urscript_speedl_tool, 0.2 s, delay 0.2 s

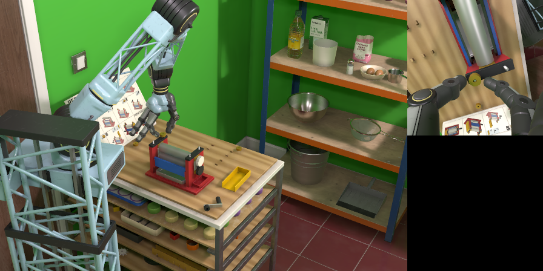R -171 1157 1993, 0 100 -1, -84 0 -54, 30, tips 0 -28 176, 30 125 157, 0 26 178, -30 122 159. Base. Camera 1347, 0 51 86, 100 0 0

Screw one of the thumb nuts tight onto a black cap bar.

speedl(in_tool([0.004, 0.000, 0.015, 0.00, 0.00, 0.05]), a=5)
rq_move(216)
set_thumb([0.000, 0.019, 0.000])
set_index([0.000, 0.000, 0.000])
set_middle([0.000, -0.024, 0.000])
set_ring([0.000, -0.005, 0.005])
set_base([0.000, 0.000, 0.00])
